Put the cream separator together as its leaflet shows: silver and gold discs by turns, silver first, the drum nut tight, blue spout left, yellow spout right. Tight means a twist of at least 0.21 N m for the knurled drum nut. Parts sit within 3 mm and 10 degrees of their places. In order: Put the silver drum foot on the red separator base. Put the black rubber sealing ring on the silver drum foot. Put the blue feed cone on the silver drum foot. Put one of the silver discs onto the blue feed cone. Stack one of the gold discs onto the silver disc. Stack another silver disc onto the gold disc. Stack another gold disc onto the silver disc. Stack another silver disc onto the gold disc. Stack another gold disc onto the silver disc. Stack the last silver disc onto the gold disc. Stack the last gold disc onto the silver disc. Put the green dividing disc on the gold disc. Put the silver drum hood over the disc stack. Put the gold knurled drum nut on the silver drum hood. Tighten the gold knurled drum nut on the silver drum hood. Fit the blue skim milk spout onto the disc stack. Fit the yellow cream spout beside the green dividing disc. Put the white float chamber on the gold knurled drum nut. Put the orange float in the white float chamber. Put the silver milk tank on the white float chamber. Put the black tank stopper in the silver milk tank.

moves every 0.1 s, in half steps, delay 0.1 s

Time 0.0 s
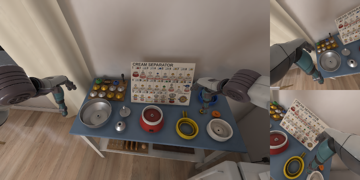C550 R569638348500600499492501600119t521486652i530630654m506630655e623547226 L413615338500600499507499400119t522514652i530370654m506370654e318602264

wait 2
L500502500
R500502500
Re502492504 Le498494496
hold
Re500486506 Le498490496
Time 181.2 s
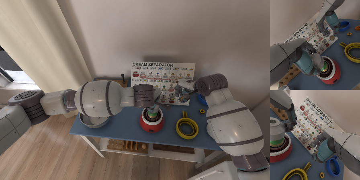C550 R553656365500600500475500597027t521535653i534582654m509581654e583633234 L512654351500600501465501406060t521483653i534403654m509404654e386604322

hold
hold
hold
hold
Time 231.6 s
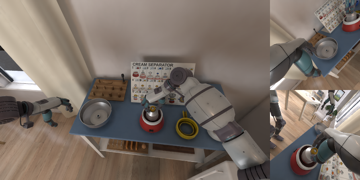C550 R511661352496600500400496494035t521530653i534585655m509585655e585623258 L390648335500600500457500410076t521491653i534394654m509394654e279575256

R500500500500504500500t500505500i500494500m500494500
R500498500500508500500t500504500
R500498500500516500500t500502499i499498499m500497498
R500500500500528500500t501509498i499496499m499495498
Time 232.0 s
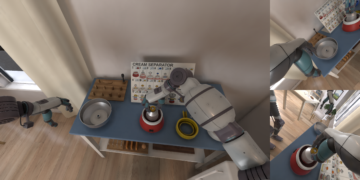C550 R511661352496600500400496498026t521534653i534579655m509581655e586623257 L390648335500600500457500410076t521491653i534394654m509394654e279575256

R500500500500556500500t502514496i499494498m499493497
R501500498501582498500t502515496i499493498m499493497e522502423
R500500497503590500500t501513497i499494498m500494498
R500500497503590500500t501513497i499493498e502518428
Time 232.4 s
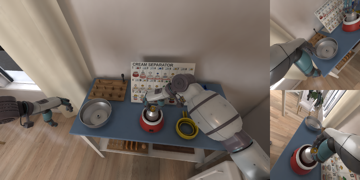C550 R511662352497600501410497544022t521536653i534578654m508579654e590623243 L390648335500600499457500410076t521491653i534394654m509394654e279575256

R498500499503590500500
R497500500503590500500e458562450
R497500500503590500500t502512497i499494499
R497500500501594498500
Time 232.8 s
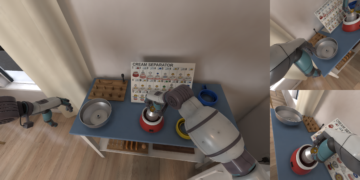C550 R511661352497600503457497590023t521536653i534578654m509580654e582635233 L390648335500600500457500410076t521491653i534394654m509394654e279575256

R497500500501598496500t502511497i499495498m500494498e390604505
R499500502501600496500t502510497m500495498
R499500502500598497500t501509497
R496500502498598496500t501510498i499495499
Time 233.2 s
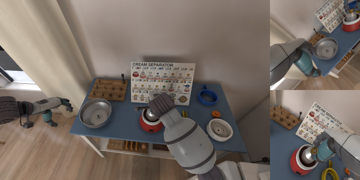C550 R511661352499600504527496596023t521536653i534578654m509579654e558655235 L390648335500600499457500410076t521491653i534394654m509394654e279575256

R496500502498584496500t502513497i499494499m499494498
R497500500498560496500t502516496i498493498m499493497
R498500499498532496500
R498500499498512496500i499492498m500492498
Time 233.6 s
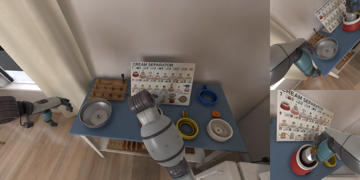C550 R510661352501600503572497569022t521536653i534578654m509579654e540663244 L390648335500600499457500410076t521491653i534394654m509394654e279575256

Rt502513497i499494498m500494498
Rt502510498i499495499m500495499
Rt501509498
Rt500504499i500497499m500498499
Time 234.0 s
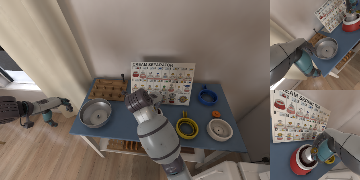C550 R510661352503600503574496568023t521536653i534579655m509579655e540663244 L390648335500600500457500410076t521491653i534394654m509394654e279575256

R500500500500498500500t499500500i500499500m500500499
R500500500500490500500t500499500i500501500e518492495
R500500500500476500500m500501500
R503500500500452500500t500499500i500501500
